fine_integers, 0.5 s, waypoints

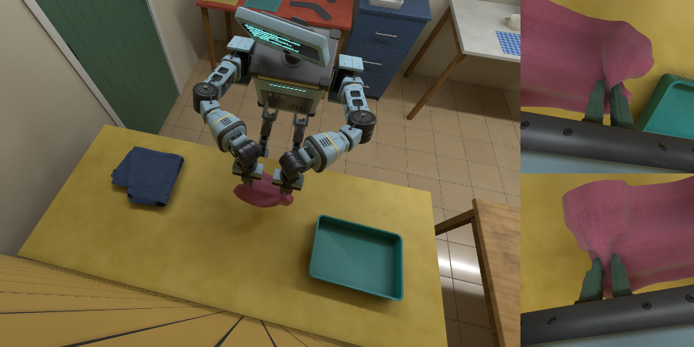R 601 -69 219, 1 1 -100, 0 100 1, 12. L 605 82 218, 0 -1 -100, -1 100 -1, 10. Base. Camera 1032 57 1126, -46 -9 -88, -23 97 3
60069,-6922,21868,-61,31298,130,1167,60543,8184,21799,95,-31410,162,978,0,0,0

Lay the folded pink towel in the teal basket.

60100,-7153,21915,-26,31310,-75,608,60622,8689,21818,178,-31411,-9,570,1505,3980,0
